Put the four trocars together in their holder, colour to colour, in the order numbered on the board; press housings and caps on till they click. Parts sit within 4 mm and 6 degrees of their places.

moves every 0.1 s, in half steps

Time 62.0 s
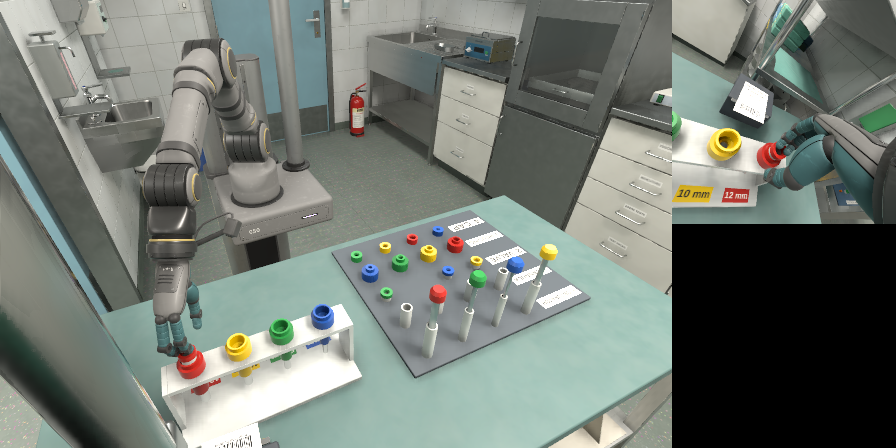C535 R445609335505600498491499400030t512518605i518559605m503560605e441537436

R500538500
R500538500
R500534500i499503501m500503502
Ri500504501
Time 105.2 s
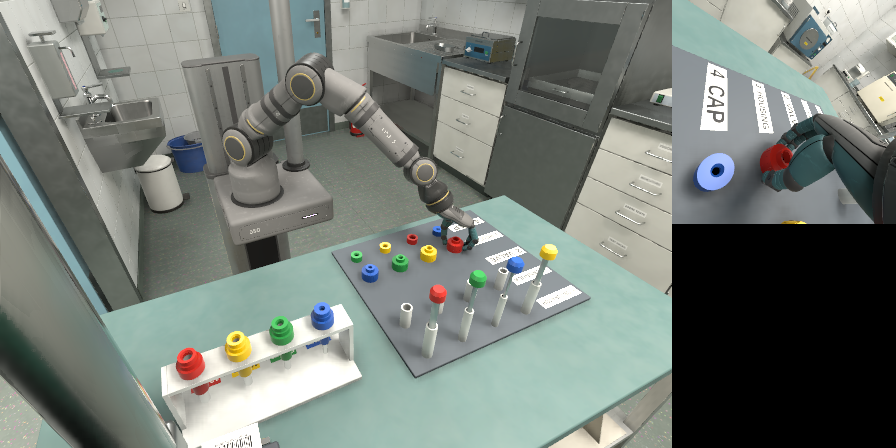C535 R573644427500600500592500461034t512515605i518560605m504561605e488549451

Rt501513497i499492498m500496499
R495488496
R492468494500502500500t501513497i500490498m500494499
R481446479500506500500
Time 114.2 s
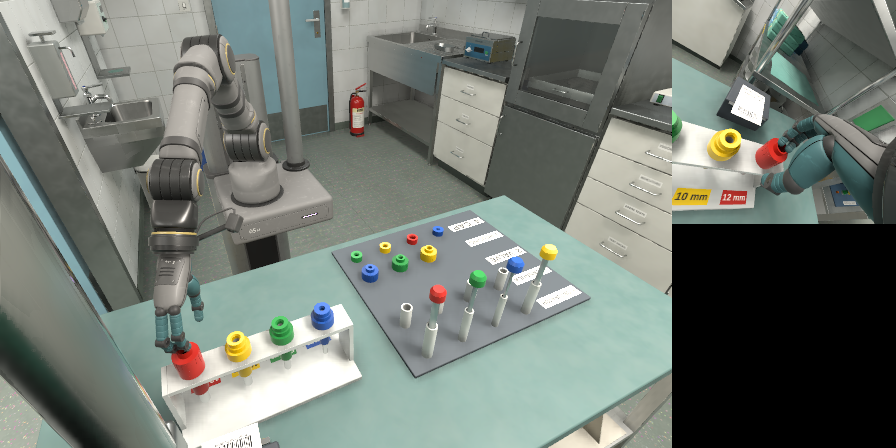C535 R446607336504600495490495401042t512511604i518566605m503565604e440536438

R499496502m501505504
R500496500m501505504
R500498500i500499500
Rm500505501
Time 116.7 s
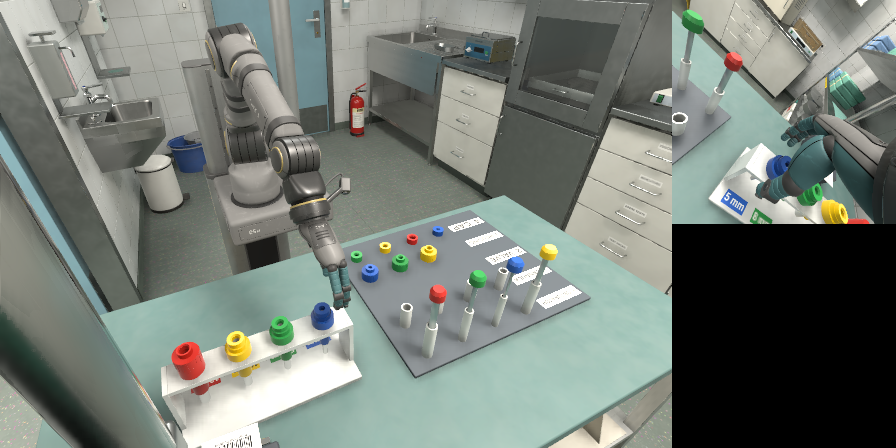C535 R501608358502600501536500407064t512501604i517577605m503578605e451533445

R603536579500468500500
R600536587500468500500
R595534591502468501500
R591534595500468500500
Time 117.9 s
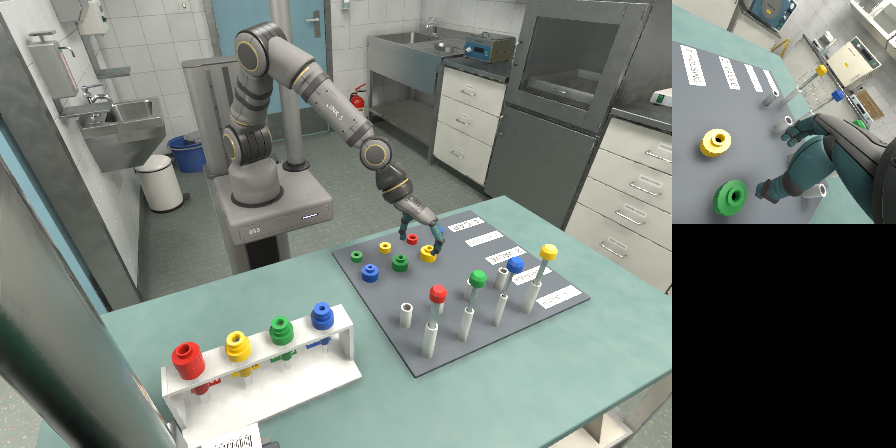C535 R546625407500600500580500440064t512501604i517577605m503578605e466534451

R560552585499474502500
R543554560500482500500
R526548536500488500500
R511530515
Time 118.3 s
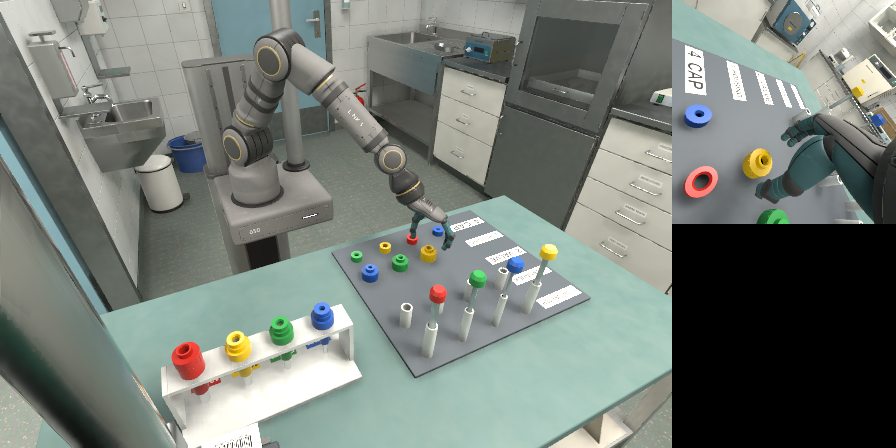C535 R554634419499600500587500450064t512501604i517577605m503578605e474537453

hold
hold
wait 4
R497498498
hold
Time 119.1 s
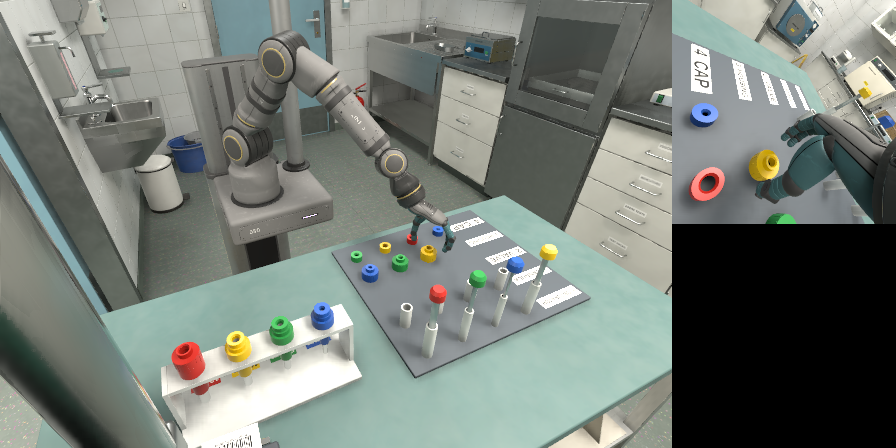C535 R555636419499600500587500451064t512501604i517577605m503578605e475538453

hold
hold
R500526497t500503500i500499500m500498500
R502550497t500509500i500493500m500492500
R502556497t500513500i500488500m500488500
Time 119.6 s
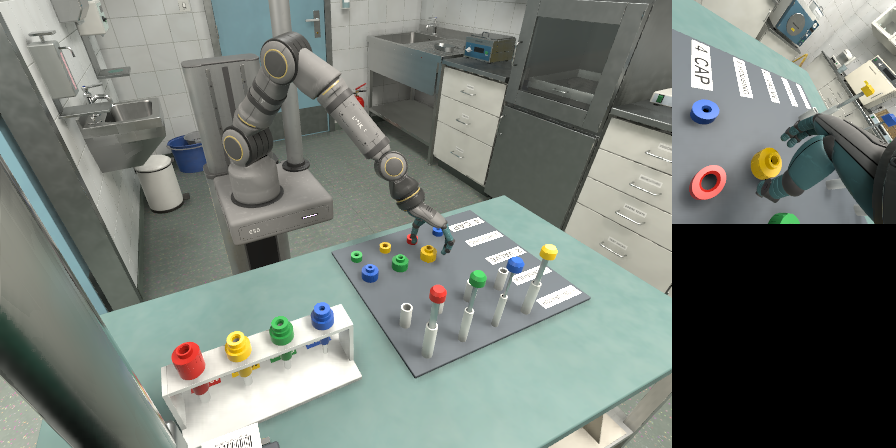C535 R555639419499600500587500451058t512504604i517575605m503575605e477539453

R501538498t500513500i500489500m500488500
Rt500511500i500489500m500488500
Rt501500500i500499500m500499500
Rt501504500i500496500m500499500
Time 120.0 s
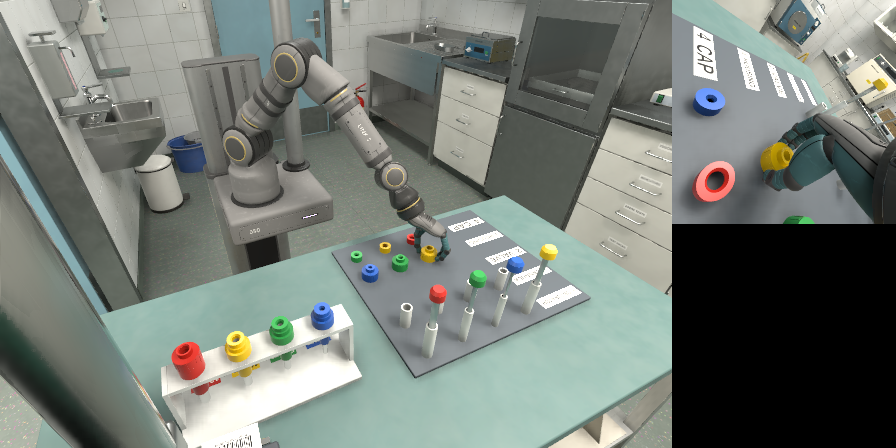C535 R555644419500600500587500451035t513516604i517563606m503563605e481541454

R498500499t501510498i500494499m500498499
Rt501514497i500491498m500495499
R498500499t500507499i500494499m500497500
R497488498t500508499i500493499m500496500
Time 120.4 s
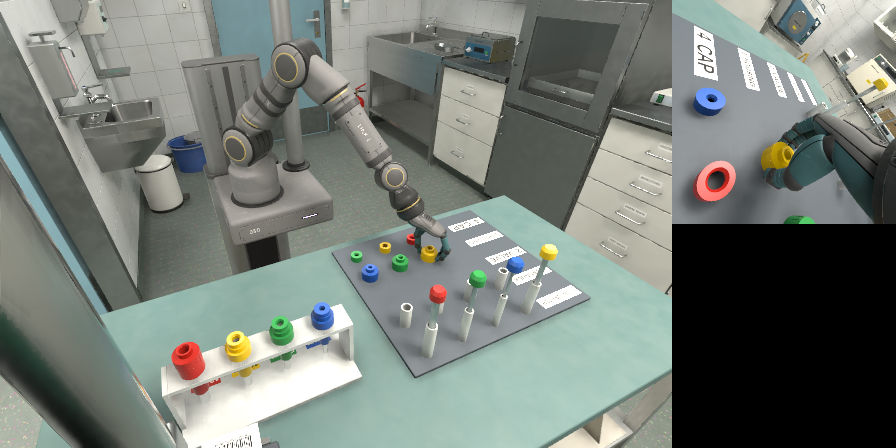C535 R555644419499600500587500451032t513518604i518562605m503563605e481541454

R493468493500502500500
R480446476501508498500
R463430451501516498500
R442428426500522500500
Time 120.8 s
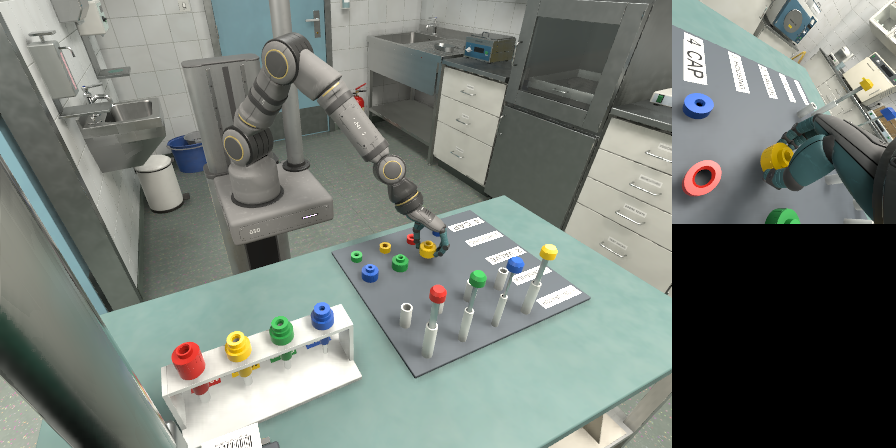C535 R553637416500600500585500448032t513517604i518561605m503562605e475538452

R429432407500528500500
R419440397500530500500
R415448392500532500500
R414454391502534501500
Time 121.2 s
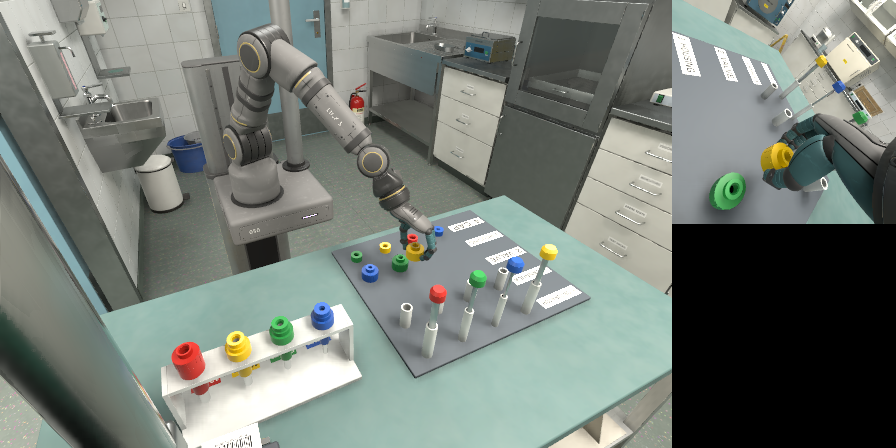C535 R540627400500600500576500435032t513517604i518561605m503562605e465534450

R414456391502534501500
R414456391500534500500
R411456391500534500500
R408454395500534500500
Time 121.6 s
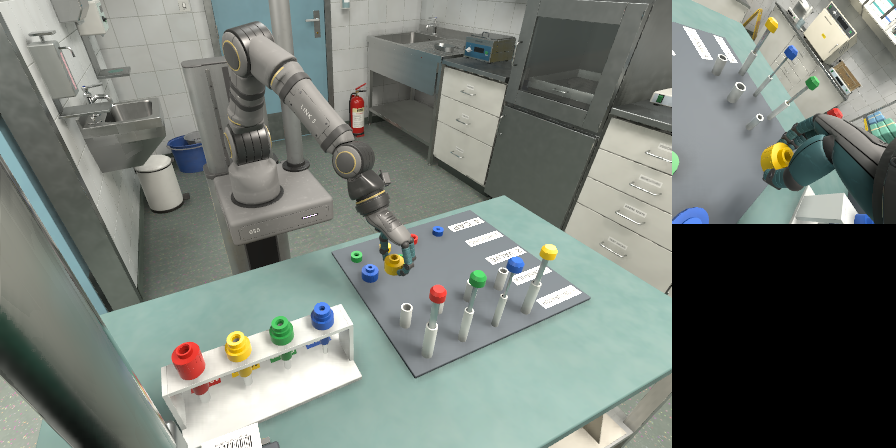C535 R526619382500600500562500421032t513517604i518561605m503562605e458533447

R404454397500532500500
R402452400500532500500
R399448405500532500500
R396446412500532500500
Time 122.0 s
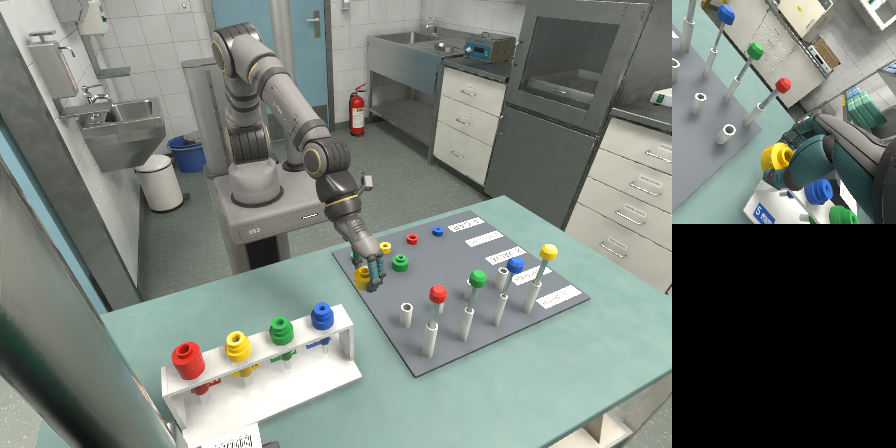C535 R510612365500600501546501411032t513517604i518561605m503562605e454533445

R391448419500532500500
R385452424499532502500e470500491
R381460426499532502500
R375470430499532502500
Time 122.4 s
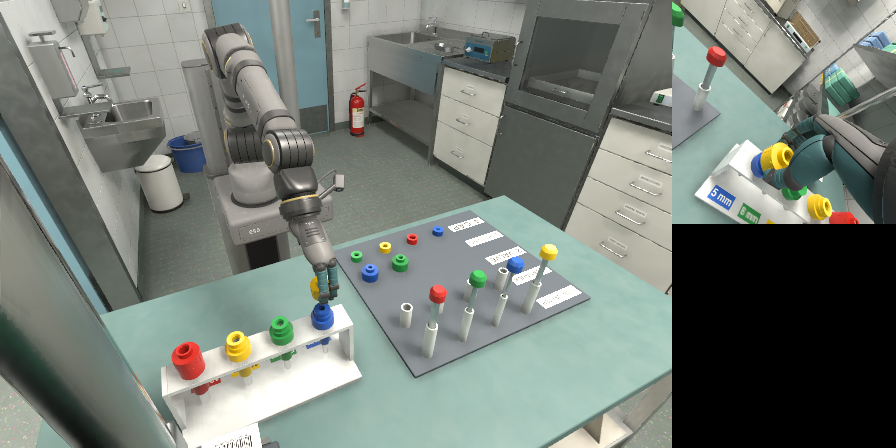C535 R491603352500600501529501404032t513517604i518561605m503562605e449533444

R373480433500532500500
R372494438500532500500
R377510441500532500500t502509498m501497499
R396526452500526500500
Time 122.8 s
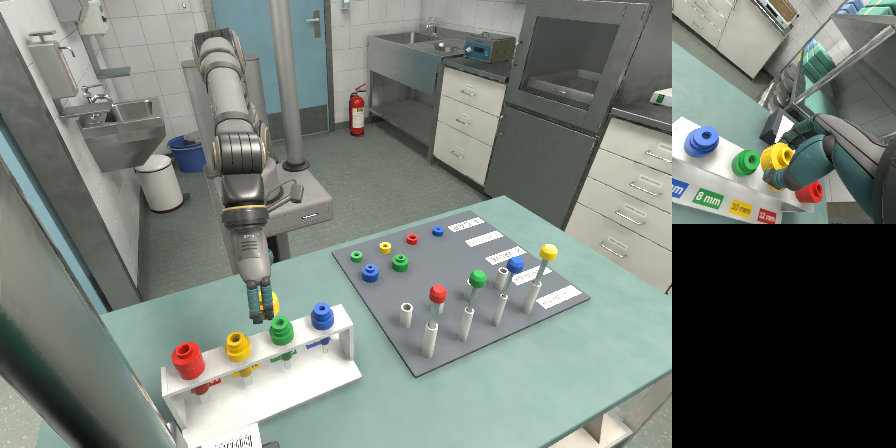C535 R470602342500600501510501401032t513517604i518561605m503562605e445534440

R427540465498518499500
R457538481498510499500
R481526492
R494510498499502502500
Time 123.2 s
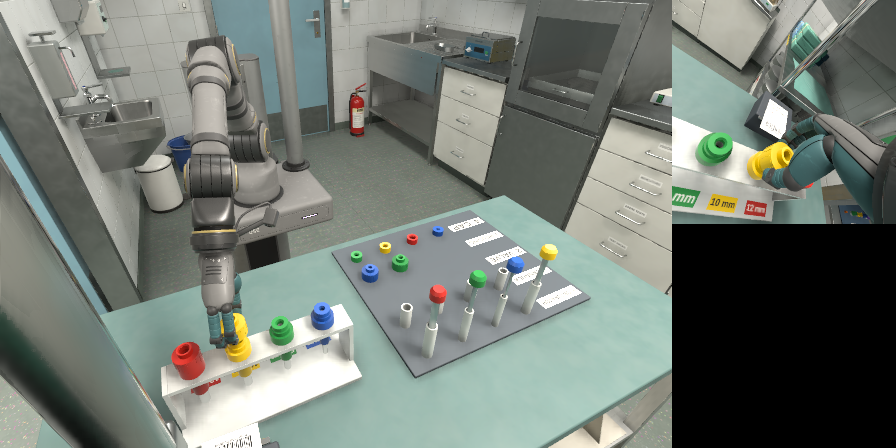C535 R461608337501600500502500400032t514517604i518562605m504562605e443537437

R498502499
hold
hold
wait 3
R502500501
